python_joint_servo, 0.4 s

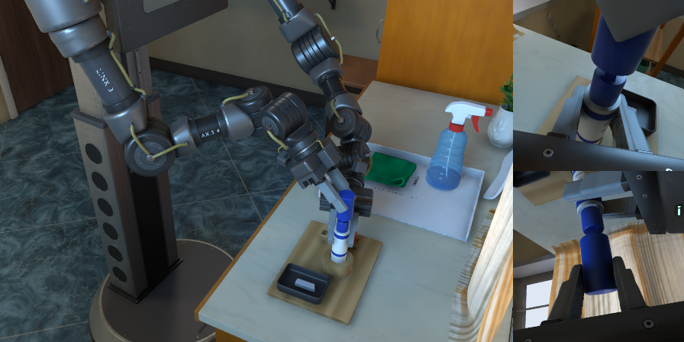R joints 16 -6 -46 94 63 -63 -20, 569 -55 200, 71 0 -71, -1 100 -1, 31. L joints 38 10 -70 52 -19 18 -150, 572 -60 104, 31 -88 -36, -94 -34 0, 31. Torso joints 846. Base. Camera 846 -818 827, -44 69 -57, 84 54 0
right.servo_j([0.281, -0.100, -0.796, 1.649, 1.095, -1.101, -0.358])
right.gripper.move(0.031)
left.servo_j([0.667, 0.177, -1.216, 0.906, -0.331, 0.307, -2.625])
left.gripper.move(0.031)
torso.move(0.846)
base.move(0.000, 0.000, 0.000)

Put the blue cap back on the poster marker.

right.servo_j([0.270, -0.096, -0.788, 1.641, 1.050, -1.088, -0.321])
right.gripper.move(0.000)
left.servo_j([0.667, 0.176, -1.216, 0.904, -0.331, 0.308, -2.625])
left.gripper.move(0.000)
